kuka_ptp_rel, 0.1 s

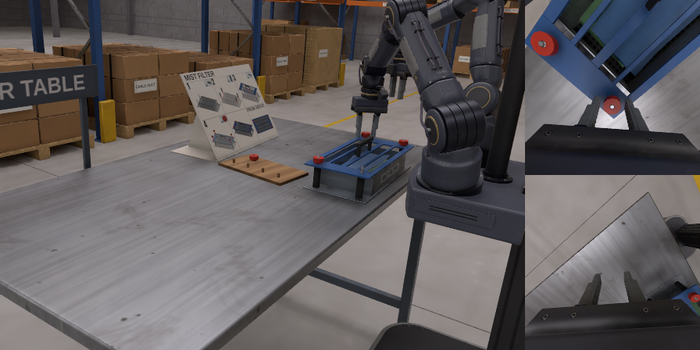R joints 10 10 -15 98 -18 65 -73, 390 -414 192, 0 0 -100, -82 57 0, 39. L joints -48 59 -1 79 -16 59 8, 400 -160 93, 0 2 -100, 77 64 2, 42. Torso joints 540. Base. Camera -144 1409 491, 49 -81 -33, -85 -53 5

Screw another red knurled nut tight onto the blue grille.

L: GRIP(37.2)
